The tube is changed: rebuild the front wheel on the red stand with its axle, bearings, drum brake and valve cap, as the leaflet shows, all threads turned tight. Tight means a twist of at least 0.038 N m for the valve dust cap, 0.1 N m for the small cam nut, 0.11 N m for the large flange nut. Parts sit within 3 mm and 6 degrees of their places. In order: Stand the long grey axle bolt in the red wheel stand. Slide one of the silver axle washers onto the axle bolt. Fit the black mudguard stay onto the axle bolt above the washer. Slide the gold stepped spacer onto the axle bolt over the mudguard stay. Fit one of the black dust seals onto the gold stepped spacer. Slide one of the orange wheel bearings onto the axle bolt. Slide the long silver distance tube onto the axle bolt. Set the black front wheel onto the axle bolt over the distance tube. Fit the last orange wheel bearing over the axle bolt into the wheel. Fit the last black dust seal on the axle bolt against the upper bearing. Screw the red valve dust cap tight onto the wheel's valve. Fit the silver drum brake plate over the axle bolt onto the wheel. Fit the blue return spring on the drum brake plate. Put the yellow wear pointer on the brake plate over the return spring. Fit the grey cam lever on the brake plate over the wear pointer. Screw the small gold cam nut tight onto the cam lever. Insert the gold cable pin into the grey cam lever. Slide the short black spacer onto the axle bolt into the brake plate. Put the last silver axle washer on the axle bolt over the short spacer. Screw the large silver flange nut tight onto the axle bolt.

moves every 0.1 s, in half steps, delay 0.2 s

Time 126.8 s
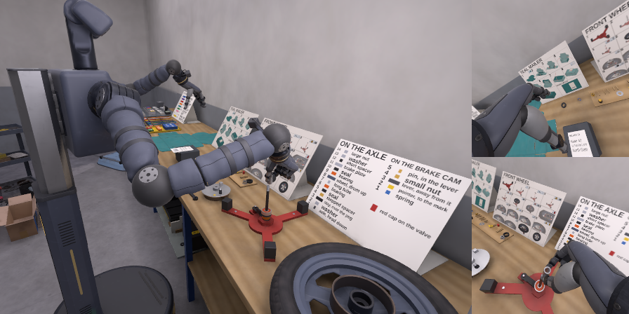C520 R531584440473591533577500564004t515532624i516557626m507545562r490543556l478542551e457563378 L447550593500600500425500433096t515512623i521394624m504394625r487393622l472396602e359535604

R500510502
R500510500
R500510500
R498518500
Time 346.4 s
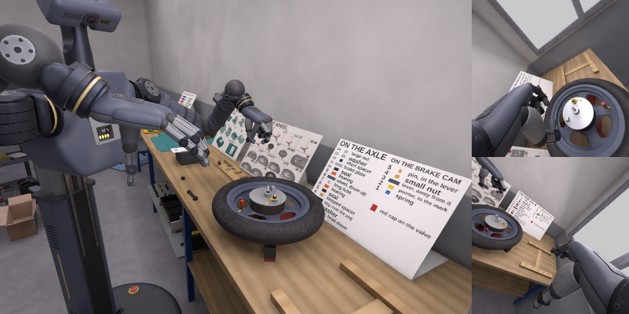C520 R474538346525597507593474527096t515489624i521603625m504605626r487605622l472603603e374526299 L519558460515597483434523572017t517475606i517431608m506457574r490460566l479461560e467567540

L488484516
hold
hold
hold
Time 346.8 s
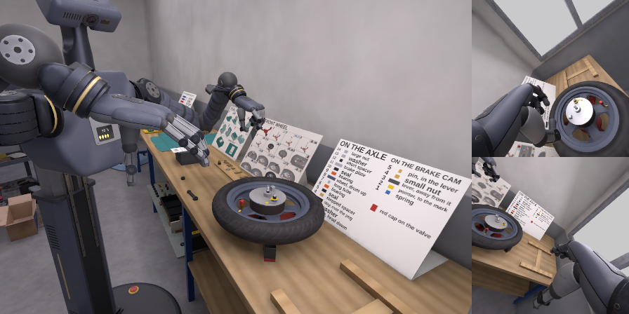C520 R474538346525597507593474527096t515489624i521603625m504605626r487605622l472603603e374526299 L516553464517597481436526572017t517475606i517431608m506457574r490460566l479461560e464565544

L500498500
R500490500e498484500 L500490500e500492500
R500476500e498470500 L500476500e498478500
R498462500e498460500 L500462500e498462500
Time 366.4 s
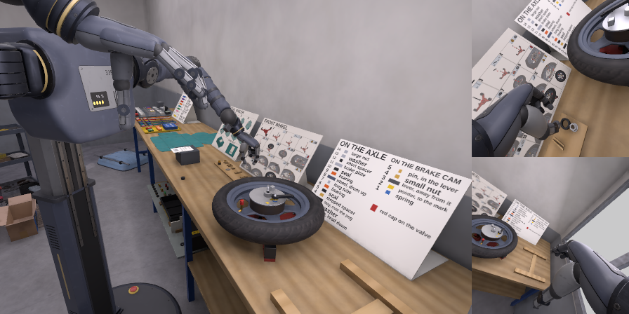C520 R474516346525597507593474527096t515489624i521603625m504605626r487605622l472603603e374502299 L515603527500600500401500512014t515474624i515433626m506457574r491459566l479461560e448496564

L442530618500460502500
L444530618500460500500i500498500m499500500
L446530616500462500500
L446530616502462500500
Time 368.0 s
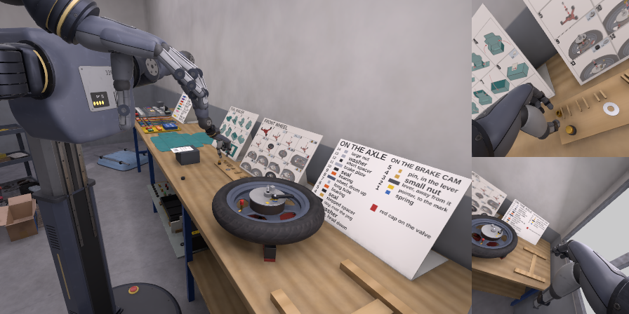C520 R474515346525597507593474527096t515489624i521603625m504605626r487605622l472603603e374502299 L487618588500600500416500445013t515474624i515434625m506457574r490460566l479461559e441496567

L504522504
L502520500
L500516500
L500510500
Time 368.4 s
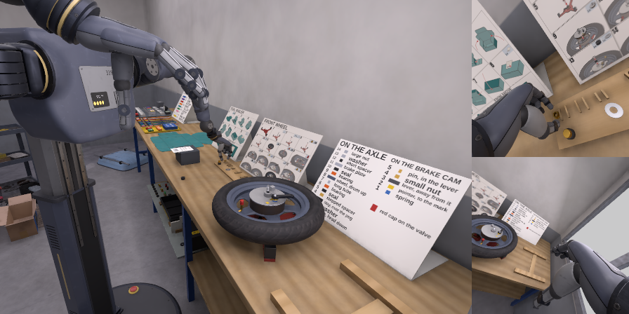C520 R474515346525597507593474527096t515489624i521603625m504605626r487605622l472603603e374502299 L488623589500600500416500445013t515474624i515434625m506457574r490460566l479461559e442501567

hold
hold
Lt500495500i500503500
hold
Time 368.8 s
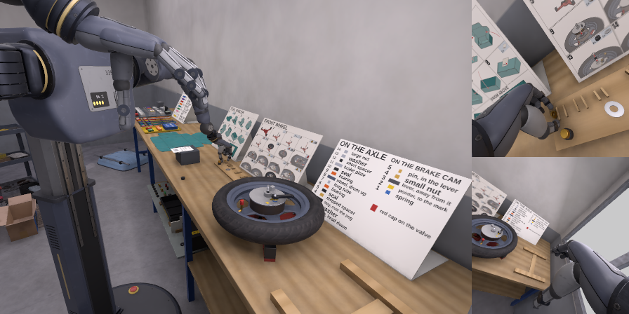C520 R474515346525597507593474527096t515489624i521603625m504605626r487605622l472603603e374502299 L488624589500600500416500445013t515474624i515434625m506457574r490460566l479461559e442502567

Lt500494500i500504500
Lt500494499i500504500
Lt500494499i500504500
Li500504500
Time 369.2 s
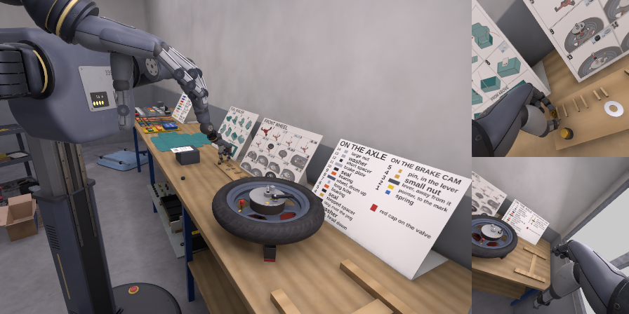C520 R474515346525597507593474527096t515489624i521603625m504605626r487605622l472603603e374502299 L488624589500600500416500445007t515470625i516439625m506457574r490460566l479461559e442502567

Lt500496500i500504500
Lt500499500i500501500
Lt501495498i501505498m500500499r500500498l500500499
Lt501493497i501508497m501500497r500500497l501500497
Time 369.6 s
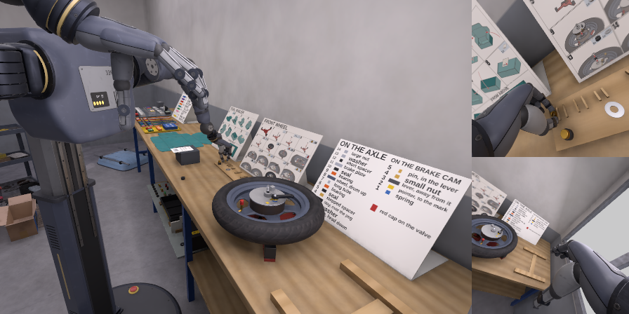C520 R474515346525597507593474527096t515489624i521603625m504605626r487605622l472603603e374502299 L488624589500600500416500445003t515467625i516441626m506457574r490460566l479461559e442502567

hold
Lt501493498i501508498m500500497r500500497l501499497
Lm500500497r500500497
Lm500500497l500500498
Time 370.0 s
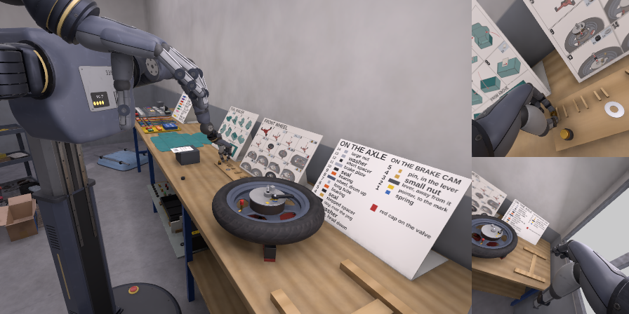C520 R474515346525597507593474527096t515489624i521603625m504605626r487605622l472603603e374502299 L488624589500600500416500445001t515466623i516442625m507457571r490460563l479461556e442502567

Lm500500497r500500497l500500498
L500498500
L500486500m500500497r500499497l500499498
L500472500
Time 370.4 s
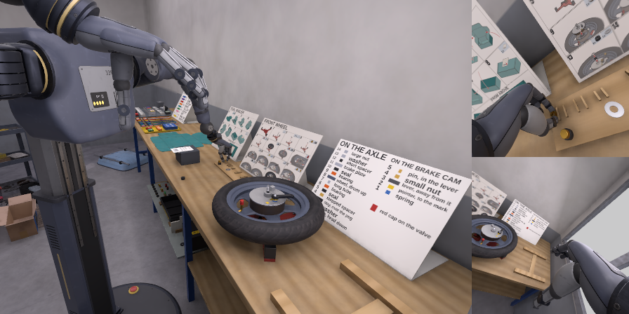C520 R474515346525597507593474527096t515489624i521603625m504605626r487605622l472603603e374502299 L488624589500600500416500445001t515466624i516442625m507456567r490460559l479460554e442502567

L500460500m500500497r500499498l500499498
L500454500
L500456500
L500464500m500499498r500499499l500499499
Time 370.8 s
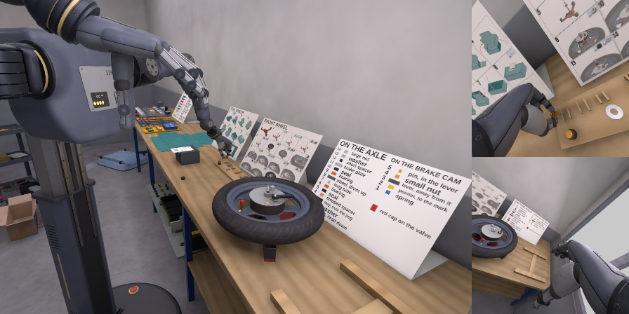C520 R474515346525597507593474527096t515489624i521603625m504605626r487605622l472603603e374502299 L488615589500600500416500445002t515466624i516442625m507456564r490459557l478459551e441495567

L500480500
hold
L500500500
hold
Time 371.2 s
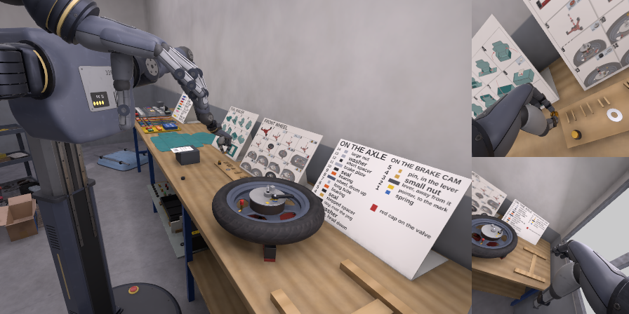C520 R474515346525597507593474527096t515489624i521603625m504605626r487605622l472603603e374502299 L488612589500600500416500445002t515466624i516442625m507455562r490458556l478458551e439490566

hold
Le488504504
Le476508508
Le476508508
Le480506506
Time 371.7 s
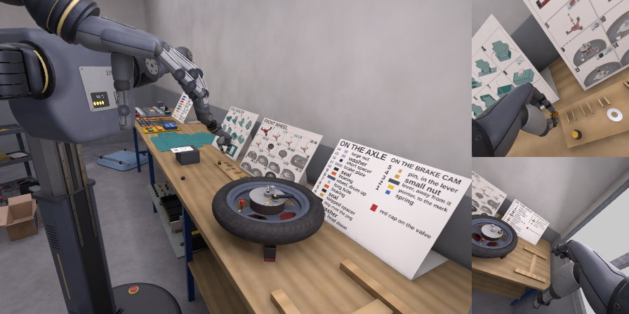C520 R474515346525597507593474527096t515489624i521603625m504605626r487605622l472603603e374503299 L488612589500600500416500445002t515466624i516442625m507455562r490458556l478458551e437491567

Le480508506
Le476508506
Le476510506
Le482508504
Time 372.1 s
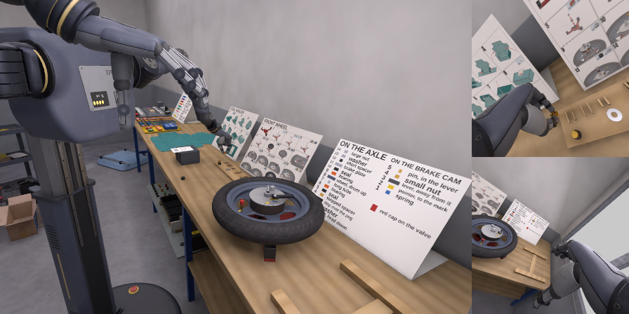C520 R474515346525597507593474527096t515489624i521603625m504605626r487605622l472603603e374502299 L488612589500600500416500445002t515466624i516442625m507455562r490458556l478458551e432493569

Le482508504
L500500500e474514506
Le476510504
Le478512504
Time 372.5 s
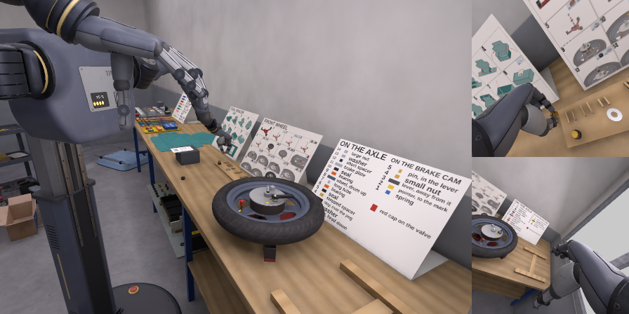C520 R474515346525597507593474527096t515489624i521603625m504605626r487605622l472603603e374502299 L488612589500600500416500445002t515466624i516442625m507455562r490458556l478458551e427495570

Le476514504
Le474516504
Le478514502
Le480512502
